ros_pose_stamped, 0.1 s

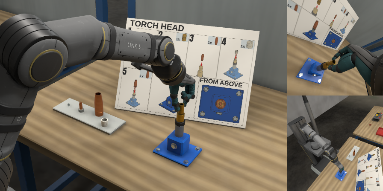R 557 -124 154, 0 -1 -100, 97 -25 0, 9, tips 11 25 105, 15 55 105, 6 37 60. Base. Camera -166 -500 660, 71 49 -51, 57 -82 2
pose: {position: {x: 0.5565, y: -0.1243, z: 0.1543}, orientation: {x: 0.789, y: 0.614, z: 0.000, w: 0.003}}
gripper: {position: 0.0086}
thumb: {thumb_x: 0.0110, thumb_y: 0.0247, thumb_z: 0.1051}
index: {index_x: 0.0152, index_y: 0.0545, index_z: 0.1050}
middle: {middle_x: 0.0058, middle_y: 0.0372, middle_z: 0.0598}
base: {forward: 0.0000, left: 0.0000, turn_left: 0.000}

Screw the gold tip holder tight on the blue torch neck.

pose: {position: {x: 0.5565, y: -0.1245, z: 0.1543}, orientation: {x: 0.789, y: 0.614, z: 0.000, w: 0.003}}
gripper: {position: 0.0022}
thumb: {thumb_x: 0.0010, thumb_y: 0.0297, thumb_z: 0.1051}
index: {index_x: 0.0252, index_y: 0.0495, index_z: 0.1050}
middle: {middle_x: 0.0058, middle_y: 0.0371, middle_z: 0.0599}
base: {forward: 0.0001, left: -0.0001, turn_left: 0.000}
